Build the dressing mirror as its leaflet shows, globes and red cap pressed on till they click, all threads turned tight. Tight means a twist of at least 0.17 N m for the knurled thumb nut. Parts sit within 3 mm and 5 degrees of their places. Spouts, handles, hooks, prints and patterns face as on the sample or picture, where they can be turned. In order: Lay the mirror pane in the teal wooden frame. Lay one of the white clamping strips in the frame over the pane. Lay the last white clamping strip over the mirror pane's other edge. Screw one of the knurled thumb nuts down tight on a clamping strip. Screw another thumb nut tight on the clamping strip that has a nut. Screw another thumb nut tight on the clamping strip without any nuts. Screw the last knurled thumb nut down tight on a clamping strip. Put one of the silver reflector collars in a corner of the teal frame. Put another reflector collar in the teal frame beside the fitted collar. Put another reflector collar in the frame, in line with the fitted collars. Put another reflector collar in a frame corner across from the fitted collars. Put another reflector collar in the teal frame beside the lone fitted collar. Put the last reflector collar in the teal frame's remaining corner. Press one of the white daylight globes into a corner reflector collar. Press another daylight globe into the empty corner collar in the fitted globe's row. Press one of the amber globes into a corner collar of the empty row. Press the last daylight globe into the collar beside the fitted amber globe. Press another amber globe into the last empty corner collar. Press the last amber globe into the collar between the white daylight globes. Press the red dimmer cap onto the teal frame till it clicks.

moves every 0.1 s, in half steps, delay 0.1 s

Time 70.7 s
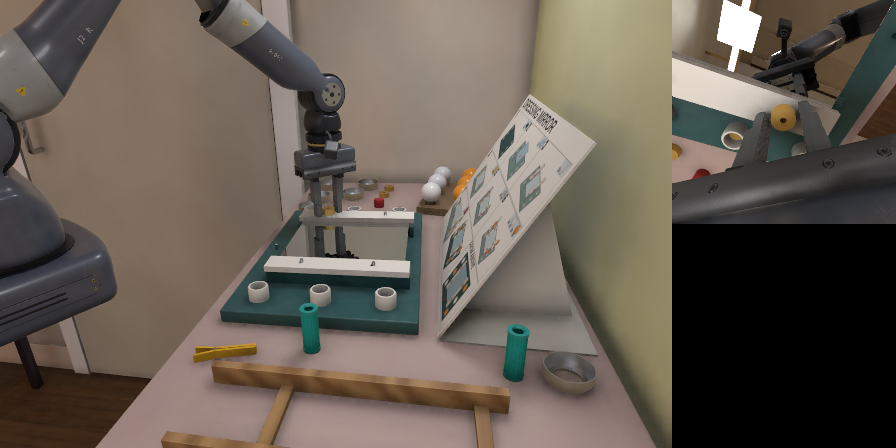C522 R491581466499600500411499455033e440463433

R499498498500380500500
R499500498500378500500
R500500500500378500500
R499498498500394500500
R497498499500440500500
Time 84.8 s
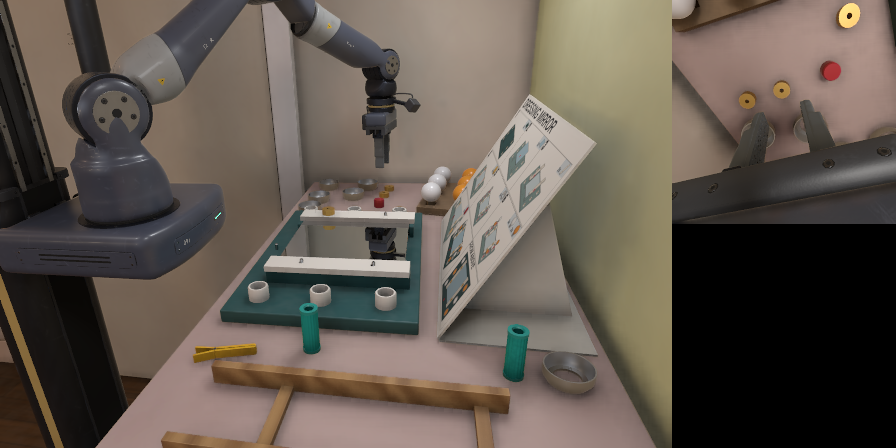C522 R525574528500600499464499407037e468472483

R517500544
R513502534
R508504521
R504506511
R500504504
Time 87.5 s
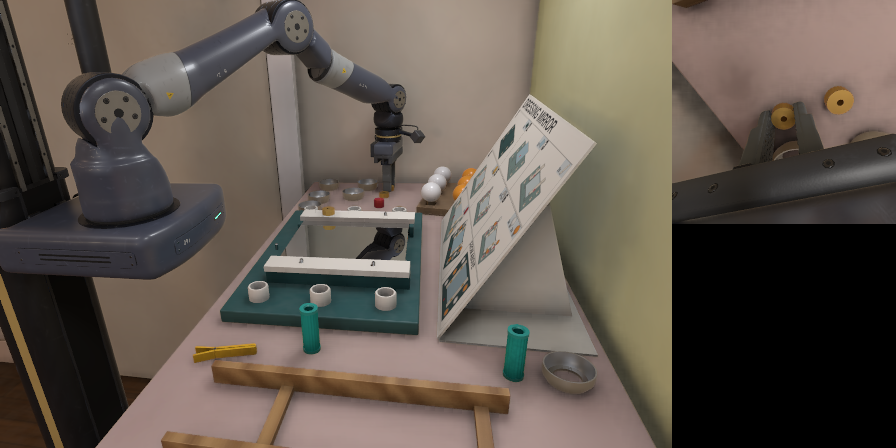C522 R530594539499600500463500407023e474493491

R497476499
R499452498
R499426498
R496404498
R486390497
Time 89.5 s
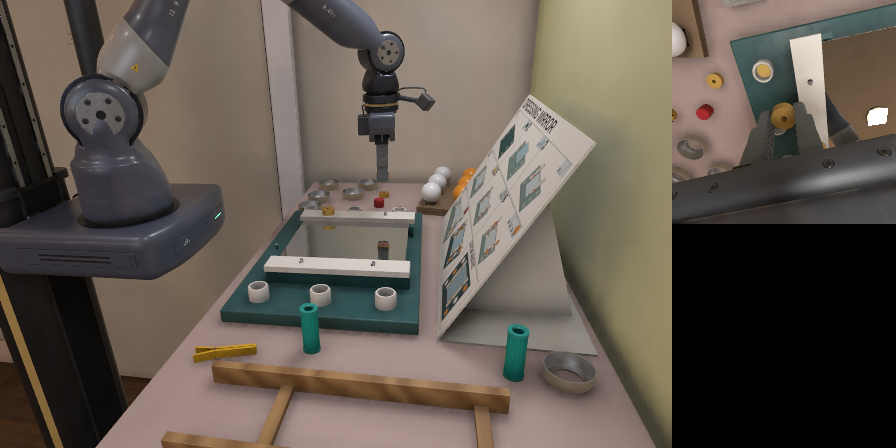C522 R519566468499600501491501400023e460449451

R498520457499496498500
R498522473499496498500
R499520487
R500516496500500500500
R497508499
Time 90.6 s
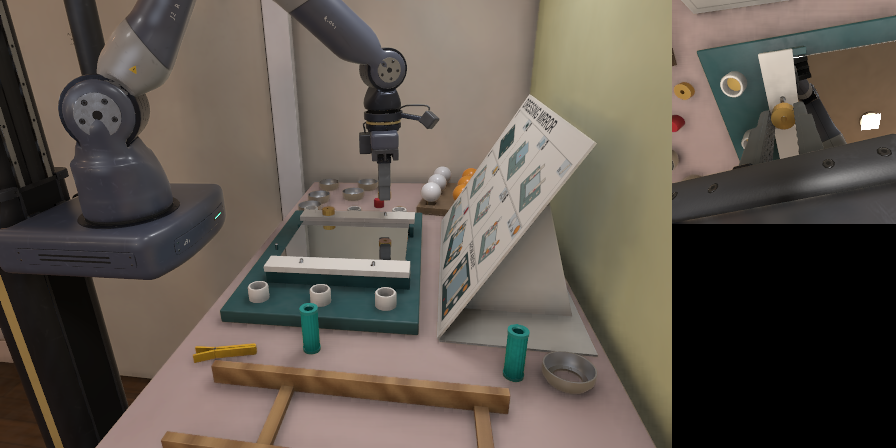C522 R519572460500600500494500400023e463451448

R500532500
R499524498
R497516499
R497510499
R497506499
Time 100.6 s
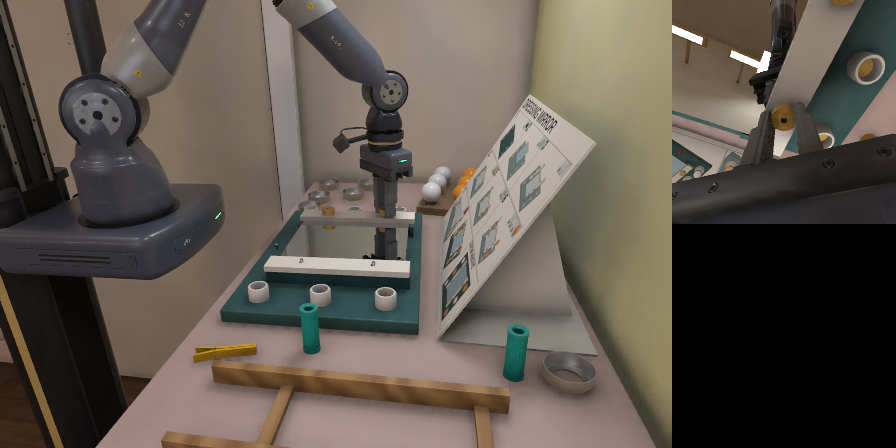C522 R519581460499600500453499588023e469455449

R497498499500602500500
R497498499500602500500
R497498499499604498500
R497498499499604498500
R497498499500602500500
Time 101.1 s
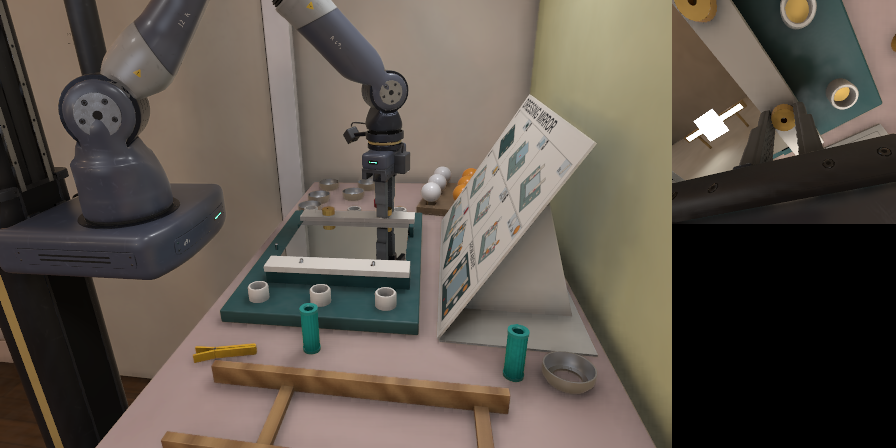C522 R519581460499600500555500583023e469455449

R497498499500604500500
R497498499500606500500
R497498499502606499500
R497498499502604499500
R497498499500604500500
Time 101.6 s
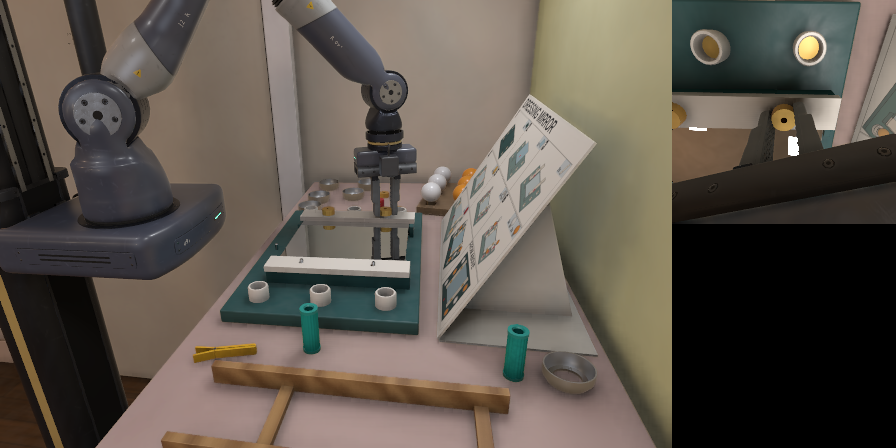C522 R519581460499600500599501511023e469455449

R497498499500604500500
R497498499500602500500
R497498499500604500500
R497498499500592500500
R497498499500554500500
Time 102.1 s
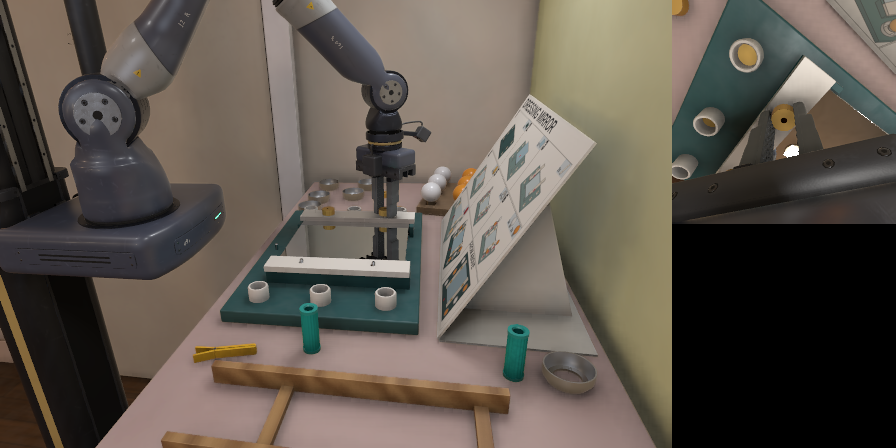C522 R519581460499600500566501425023e469455449

hold
R497498499500502500500
hold
hold
R497498499500500500510
hold
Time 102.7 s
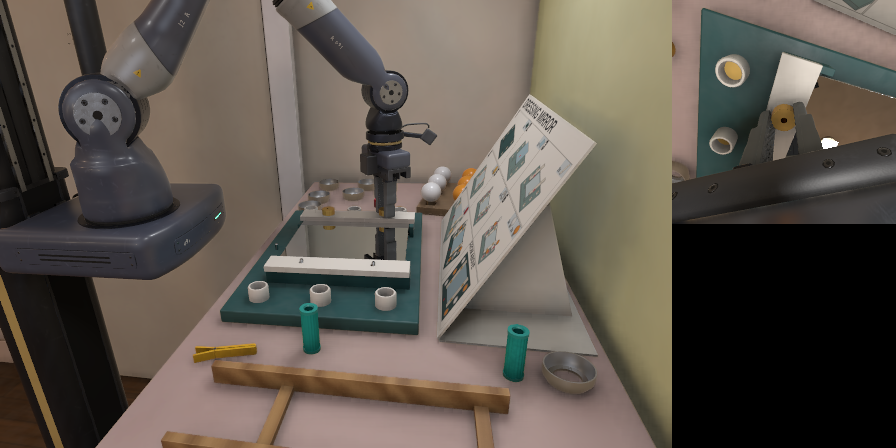C522 R519581460499600500538500407023e469455449

hold
R499498498
R499498498502486499500
R499498498502444499500
R499498498500406500500
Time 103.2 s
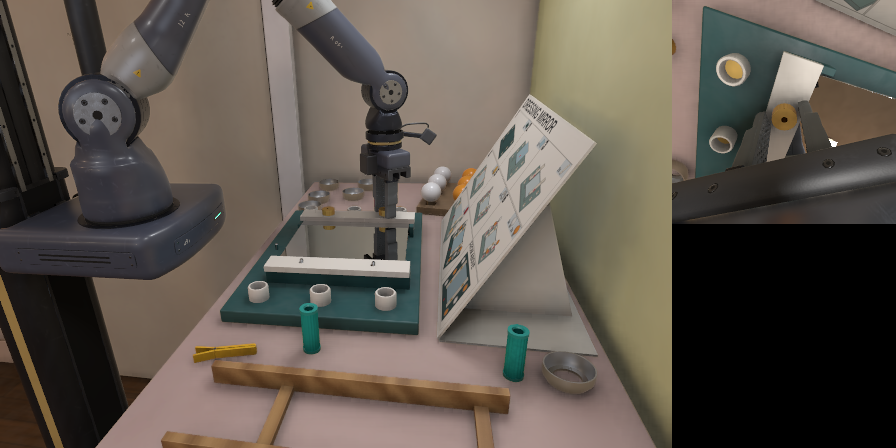C522 R519581461499600500539500408033e469455449

R499498498500390500500
R497500499500388500500
R497500499500388500500
R497498499500386500500
R499498498500386500500
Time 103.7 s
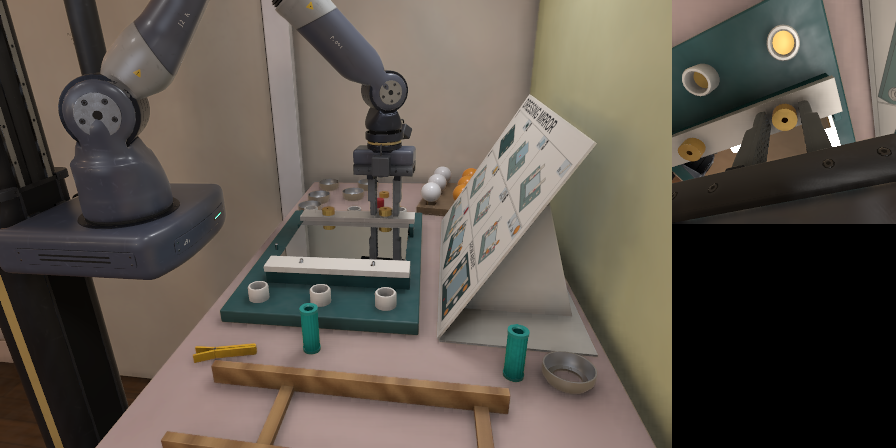C522 R519581461499600500598501482033e469455449

R499498498500388500500
R499498498500388500500
R499498498500388500500
R497498499500388500500
R497500499500388500500
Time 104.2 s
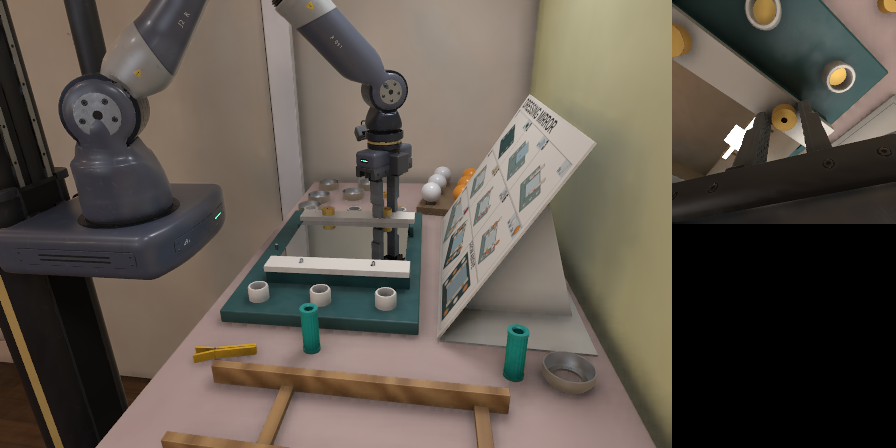C522 R519581460499600500564501577033e469455449

R499500498500386500500
R499498498500386500500
R499498498500388500500
R497498499500388500500
R497498499500388500500
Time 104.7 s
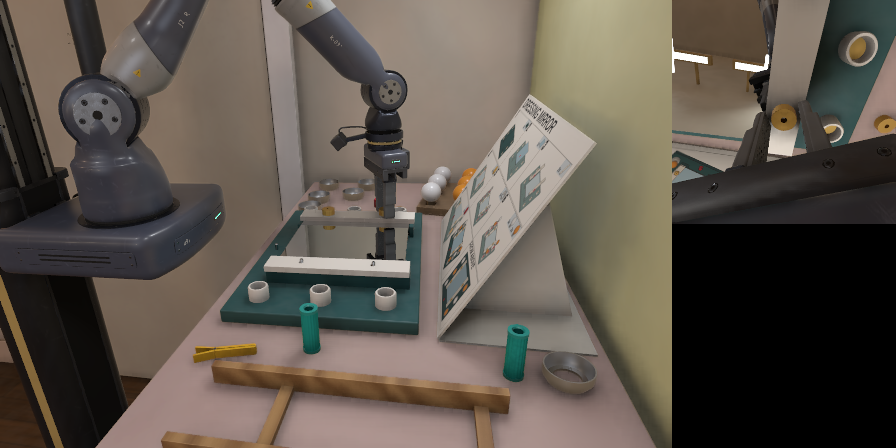C522 R519581460500600500465500594033e468455449

R497498499500386500500
R499500498500388500500
R499500498500386500500
R499498498500386500500
R499498498500386500500
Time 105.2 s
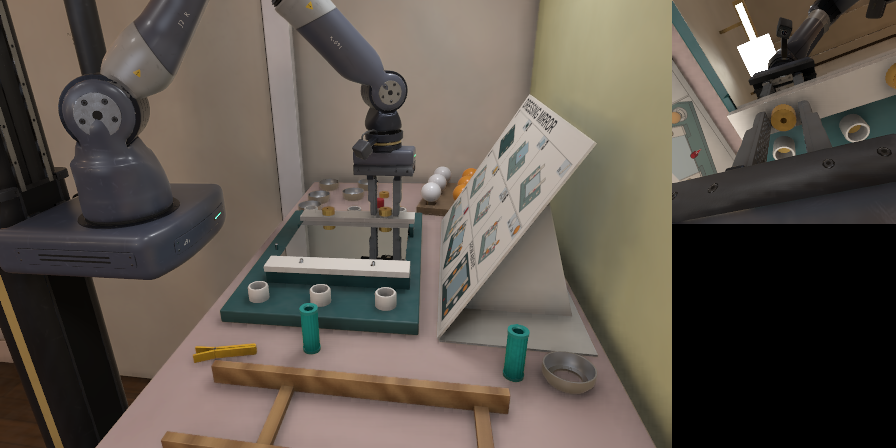C522 R519581460499600500401499517033e469455449

R499498498500386500500
R497498499500402500500
R497498499500442500500
hold
hold
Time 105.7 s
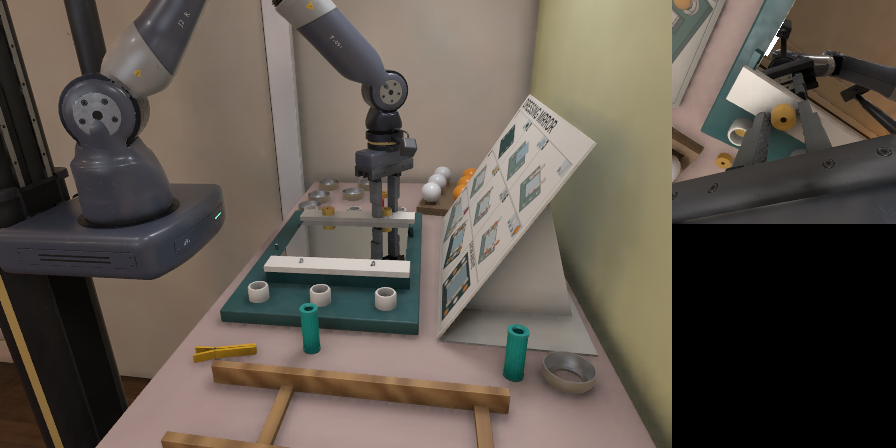C522 R519581460499600500424499435033e469455449

R499500498499500498467
hold
hold
hold
R497498499500502500500
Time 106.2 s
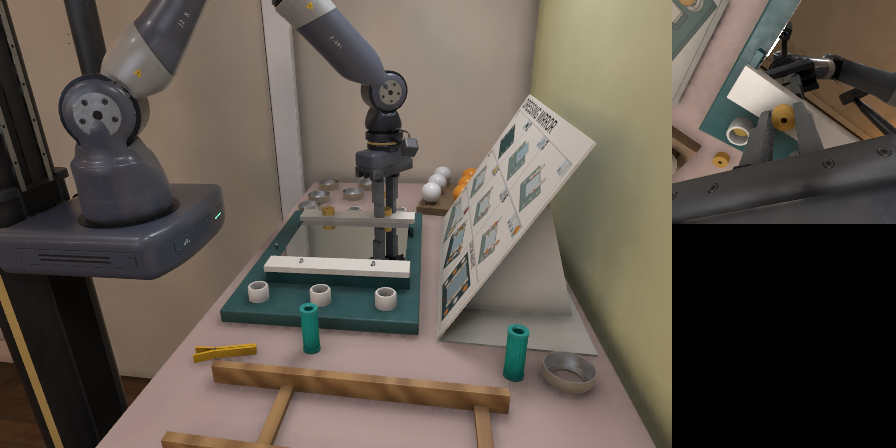C522 R519581460500600500425500434023e469455449

R497498499500532500500
R497498499500574500500
R497498499500596500500
R497498499502604499500
R497498499502606499500
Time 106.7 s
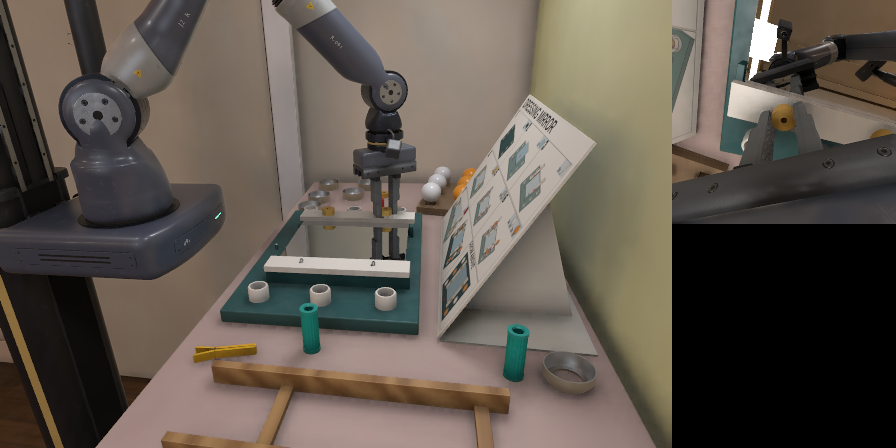C522 R519581460499600500404499473023e469455449

R497498499500606500500
R497498499500604500500
R497498499500602500500
R497498499502604499500
R497498499502606499500
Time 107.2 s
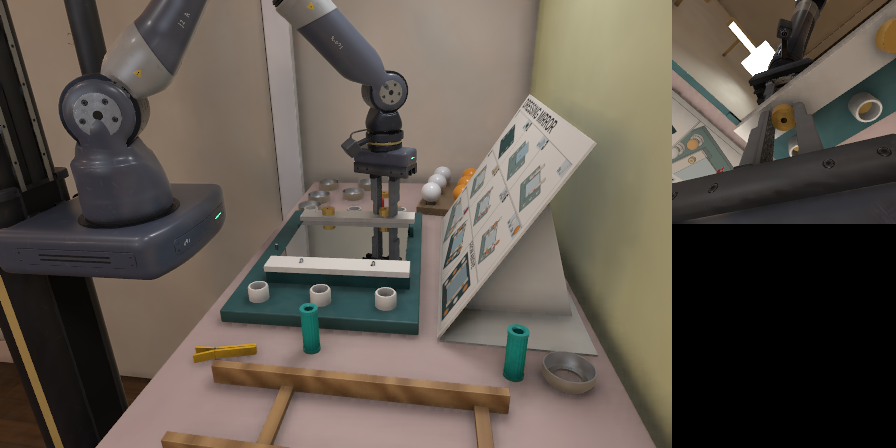C522 R519581460499600500423499564023e469455449

R497498499500606500500
R497498499500604500500
R497498499500604500500
R497498499500606500500
R497498499500604500500
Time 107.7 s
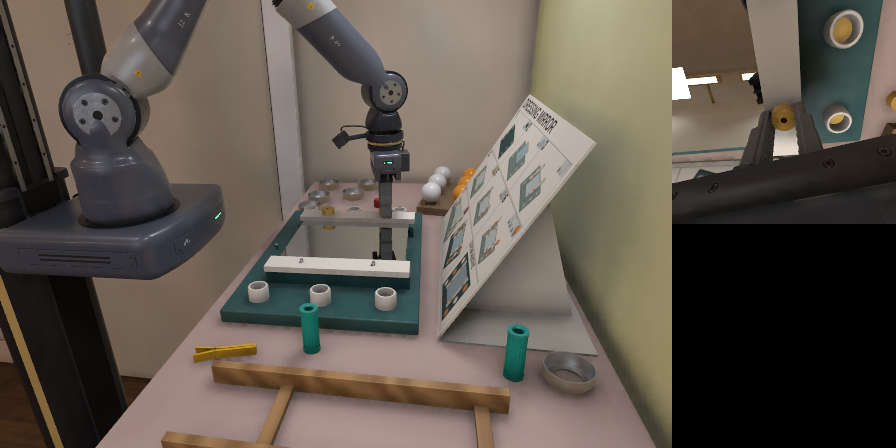C522 R519581460499600500510500599023e469455449

R497498499500604500500
R497498499500604500500
R497498499500604500500
R497498499502606499500
R497498499502606499500
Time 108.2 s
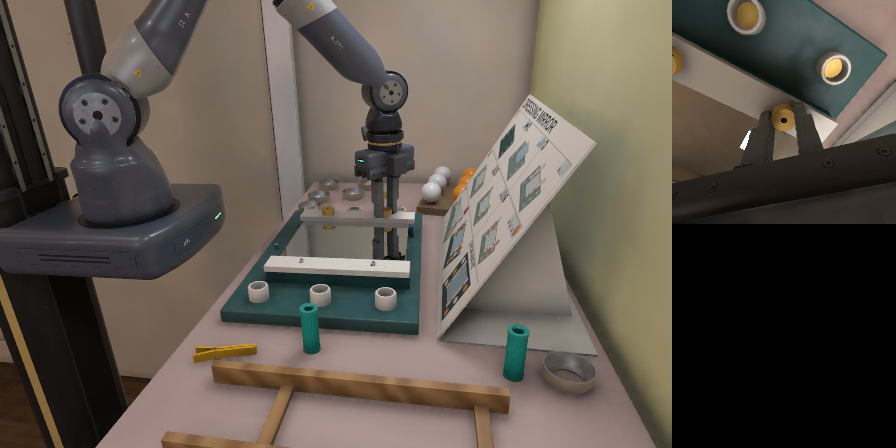C522 R519581460499600500587501548023e469455449

R497498499500604500500
R497498499500604500500
R497498499500606500500
R497498499500604500500
R497498499500604500500
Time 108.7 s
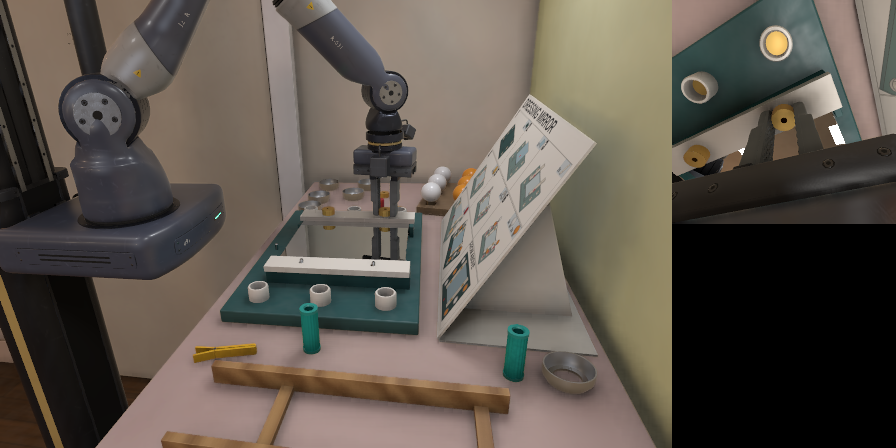C522 R519581460499600500593501463023e469455449

R497498499500602500500
R497498499500574500500
R497498499500534500500
hold
hold
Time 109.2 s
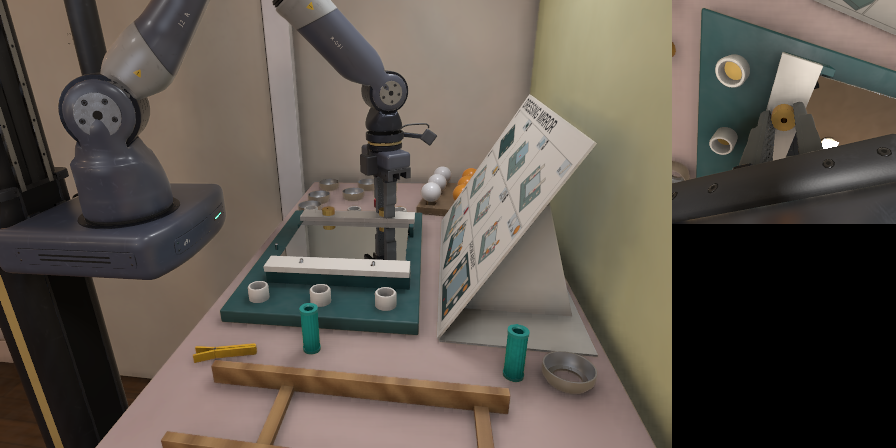C522 R519581460499600500538501407023e469455449

R497498499500498500510
hold
hold
hold
hold
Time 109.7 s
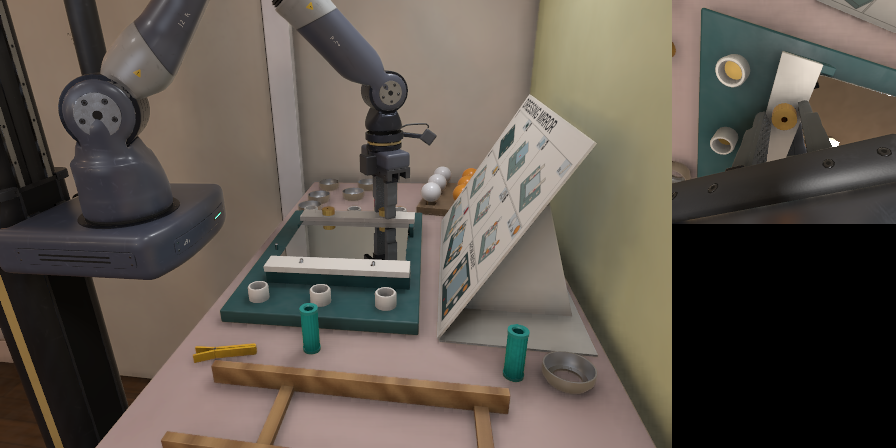C522 R519581461499600500537501407033e469455449

R499498498500468500500
R499498498500422500500
R499498498500394500500
R499500498500386500500
R497500499500388500500
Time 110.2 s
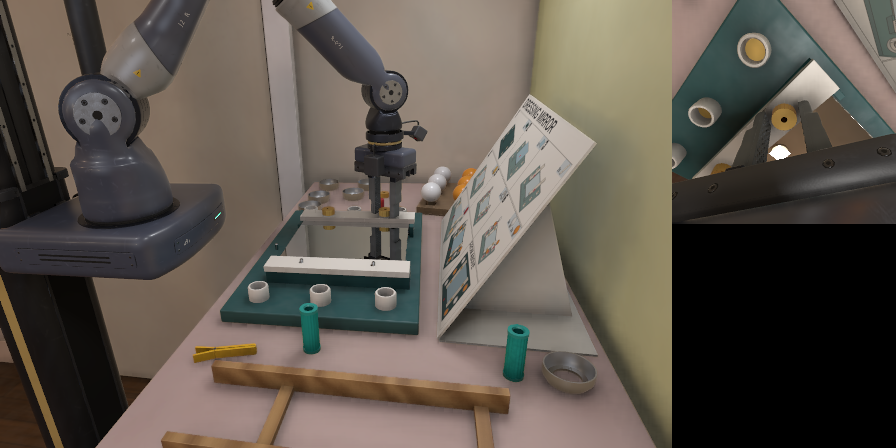C522 R519581460499600500582501443033e469455449

R497498499502388499500
R497498499502386499500
R499498498500386500500
R499498498500384500500
R499498498500386500500
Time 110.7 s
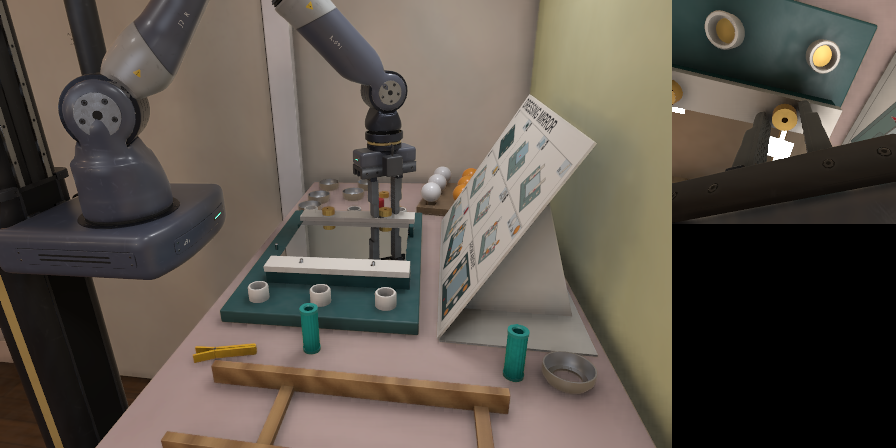C522 R519581460499600500590501543033e469455449

R499500498500386500500
R497500499500388500500
R497498499500388500500
R499498498500386500500
R499498498500388500500
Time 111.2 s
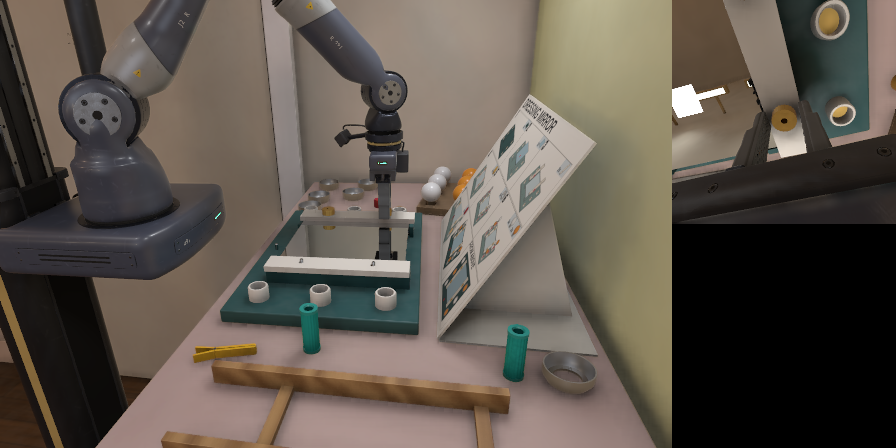C522 R519581460499600500517500599033e469455449

R497498499500388500500
R497498499500388500500
R499500498500386500500
R499500498500388500500
R499498498500386500500
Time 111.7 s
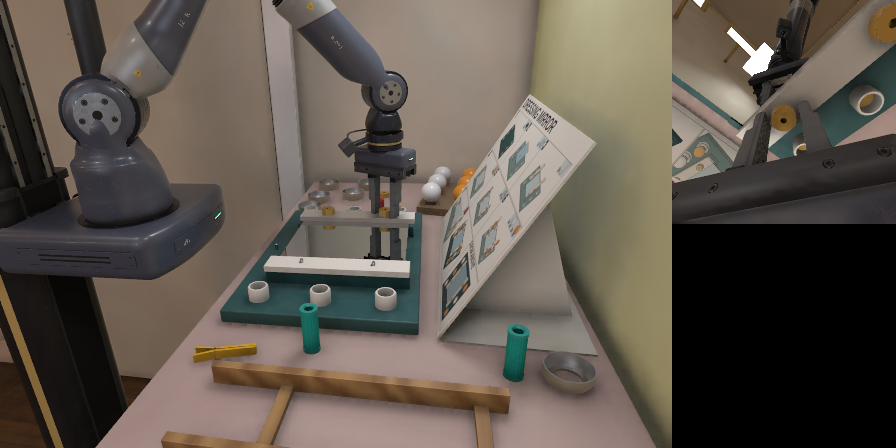C522 R519581460499600500417499556033e469455449

R497498499500386500500
R497498499500386500500
R499498498500386500500
R499498498500386500500
R499498498502386499500
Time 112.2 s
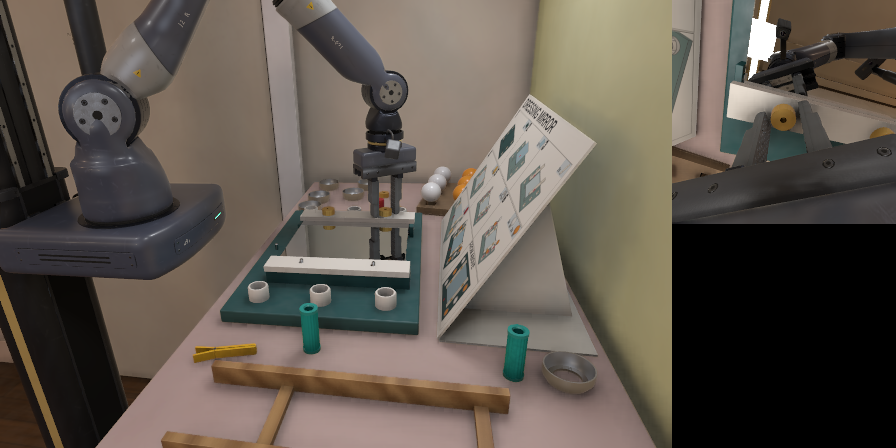C522 R519581460499600500410499456033e469455449

R497500499502388499500
R499500498500420500500
R499498498500466500500
hold
R497498499
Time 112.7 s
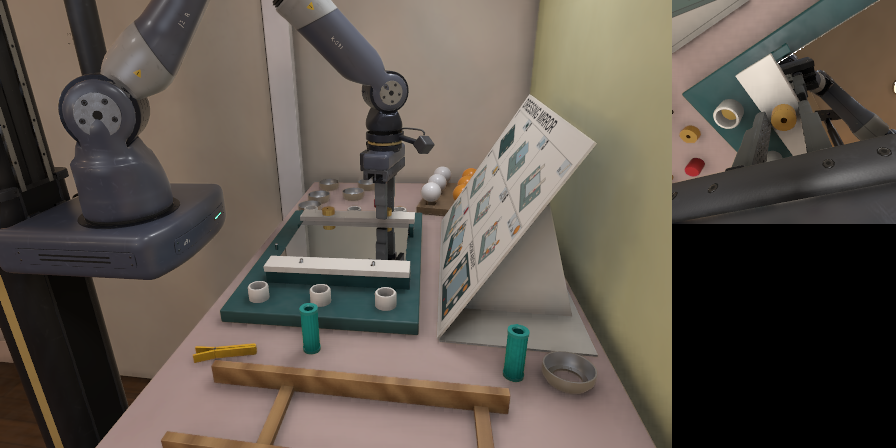C522 R519581460499600500459500409033e469455449

hold
hold
R499498498499500498467
hold
hold
hold
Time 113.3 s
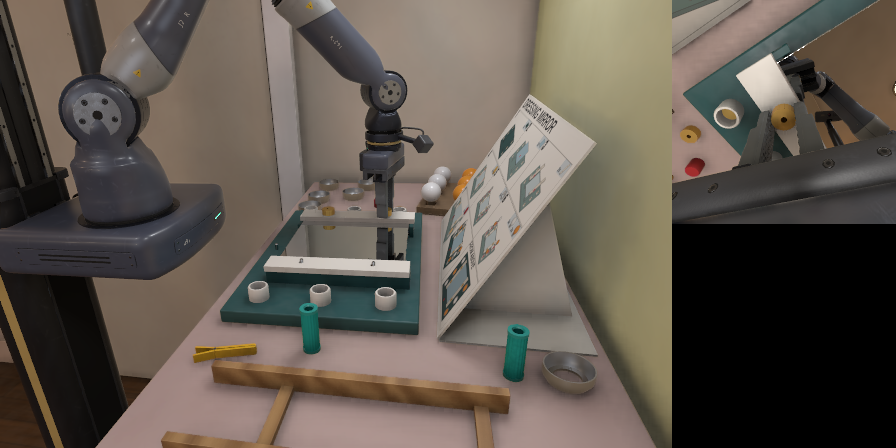C522 R519581460500600500458500409024e469455449

hold
hold
R497500499500514500500
R497500499500552500500
R497500499500588500500
R497500499500602500500
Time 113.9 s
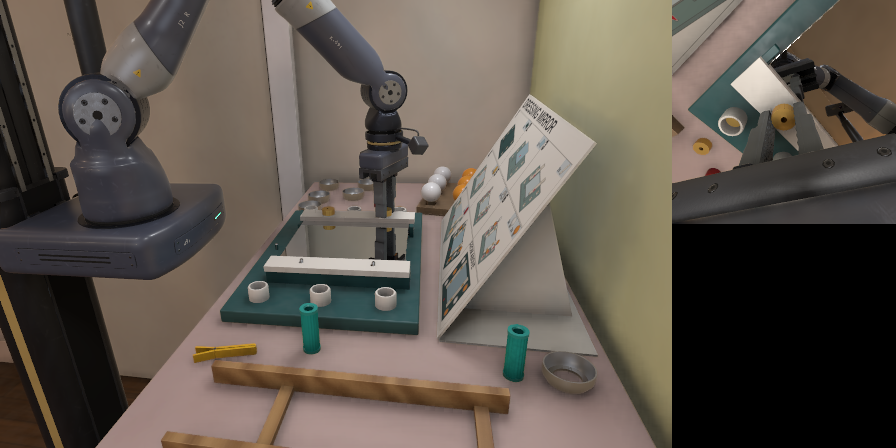C522 R519581460500600500437500423023e469455449

R497500499500604500500
R497500499502606499500
R497500499502604499500
R497500499502606499500
R497500499500606500500
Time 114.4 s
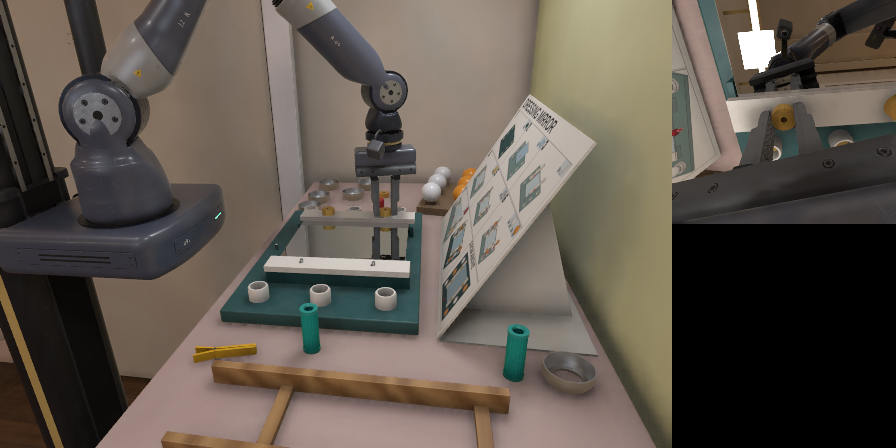C522 R519581460499600500400499509023e469455449

R497500499500606500500
R497500499502604499500
R497500499502606499500
R497500499500604500500
R497500499500604500500
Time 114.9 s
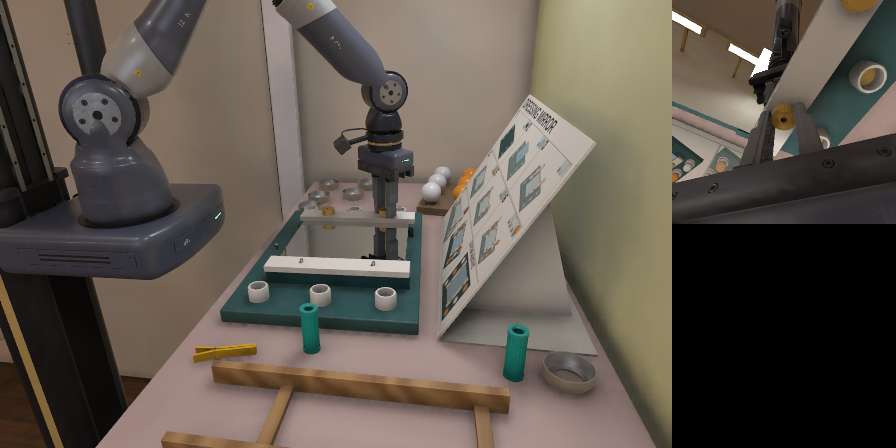C522 R519581460499600500452500588023e469455449

R497500499500604500500
R497500499500606500500
R497500499500606500500
R497500499500604500500
R497500499500606500500
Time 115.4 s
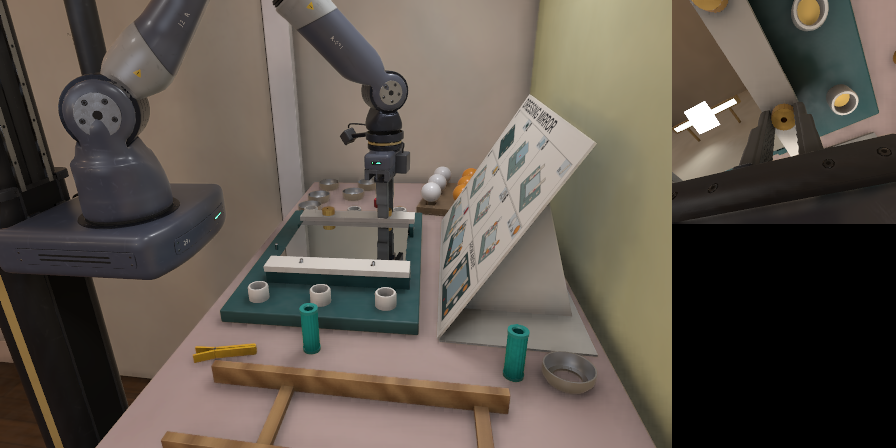C522 R519581460499600500546500589023e469455449

R497500499500604500500
R497500499500606500500
R497500499500606500500
R497500499500606500500
R497500499500604500500
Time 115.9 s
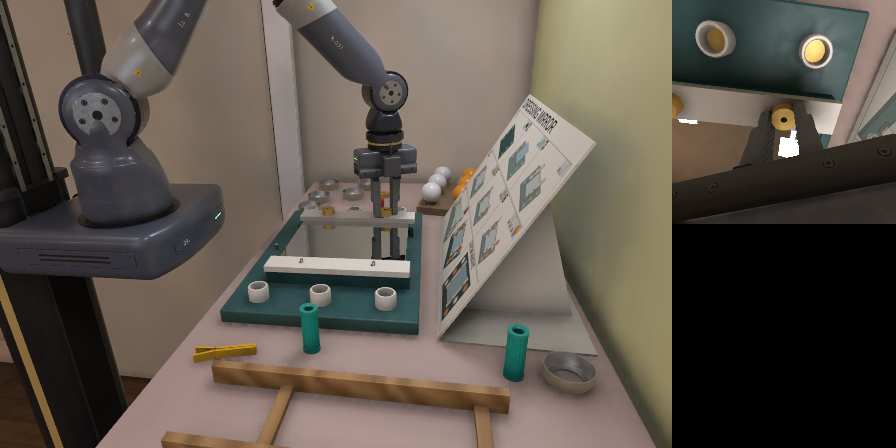C522 R519581460499600500599501511023e469455449

R497500499500604500500
R497500499500608500500
R499498498500500500500
hold
hold
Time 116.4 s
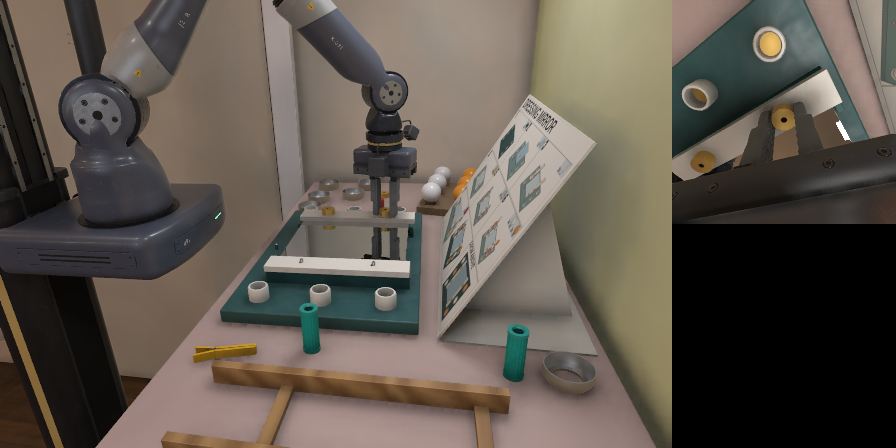C522 R519581460499600500593501462023e469455449

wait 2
R497498499500500500500
R497498499500512500500
R497498499500522500500
R499498498500520500500
hold
